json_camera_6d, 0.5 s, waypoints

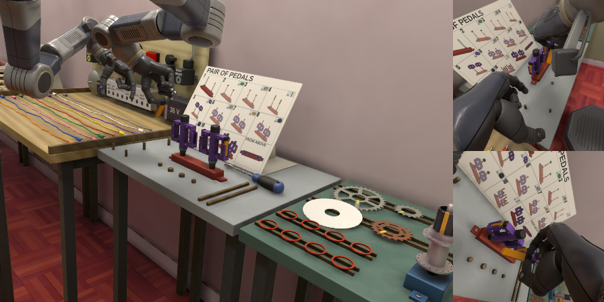R -175 -127 1052, 25 97 -7, 78 -16 60, 3, tips 18 34 106, 18 58 108, 7 45 63, -10 43 56, -22 42 51. L -336 -175 1157, -5 98 -18, -99 -6 -9, 49, tips 16 -3 124, 15 -90 125, 7 -43 74, -10 -40 66, -22 -39 59. Base. Camera 390, 9 -95 -30
{"right": {"position": [-0.175, -0.127, 1.052], "rotation": [-0.572, 0.207, 0.794, 0.781, -0.159, 0.604], "gripper": 0.003, "thumb": [0.018, 0.034, 0.106], "index": [0.018, 0.058, 0.108], "middle": [0.007, 0.045, 0.063], "ring": [-0.010, 0.043, 0.056], "little": [-0.022, 0.042, 0.051]}, "left": {"position": [-0.336, -0.175, 1.157], "rotation": [0.098, -0.171, -0.980, -0.994, -0.064, -0.089], "gripper": 0.049, "thumb": [0.016, -0.003, 0.124], "index": [0.015, -0.090, 0.125], "middle": [0.007, -0.043, 0.074], "ring": [-0.010, -0.040, 0.066], "little": [-0.022, -0.039, 0.059]}, "base": [0.000, 0.000, 0.000]}

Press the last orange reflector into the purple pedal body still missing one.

{"right": {"position": [-0.101, -0.123, 1.055], "rotation": [-0.493, 0.544, 0.679, 0.738, -0.152, 0.657], "gripper": 0.000, "thumb": [0.018, 0.038, 0.104], "index": [0.019, 0.054, 0.106], "middle": [0.007, 0.045, 0.063], "ring": [-0.010, 0.043, 0.056], "little": [-0.021, 0.041, 0.051]}, "left": {"position": [-0.335, -0.175, 1.158], "rotation": [0.099, -0.170, -0.980, -0.994, -0.065, -0.089], "gripper": 0.049, "thumb": [0.016, -0.003, 0.124], "index": [0.015, -0.091, 0.125], "middle": [0.007, -0.043, 0.074], "ring": [-0.010, -0.041, 0.066], "little": [-0.022, -0.039, 0.059]}, "base": [0.000, 0.000, 0.000]}
